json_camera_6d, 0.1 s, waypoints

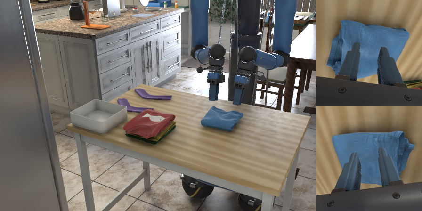R 266 -35 1583, -6 99 11, 46 -7 89, 32. L 369 -16 1531, -18 97 17, -46 7 -89, 32. Base. Camera 1505, -3 -91 -41
{"right": {"position": [0.266, -0.035, 1.583], "rotation": [-0.887, -0.106, 0.450, 0.458, -0.068, 0.887], "gripper": 0.032}, "left": {"position": [0.369, -0.016, 1.531], "rotation": [0.873, 0.232, -0.429, -0.455, 0.071, -0.888], "gripper": 0.032}, "base": [0.000, 0.000, 0.000]}

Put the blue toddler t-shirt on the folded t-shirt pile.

{"right": {"position": [0.240, -0.010, 1.537], "rotation": [-0.877, -0.095, 0.472, 0.480, -0.256, 0.839], "gripper": 0.036}, "left": {"position": [0.338, 0.008, 1.486], "rotation": [0.870, 0.250, -0.424, -0.482, 0.260, -0.837], "gripper": 0.036}, "base": [0.000, 0.000, 0.000]}
